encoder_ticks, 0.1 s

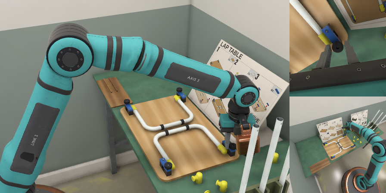R joints 16 22 93 0 65 100, 810 -221 760, 0 0 -100, 90 -44 0, 33. Camera 138 -903 1546, 36 76 -54, 90 -44 -1
2235,2294,3107,2048,2791,3185,33

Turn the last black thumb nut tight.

2235,2292,3109,2048,2785,2724,33
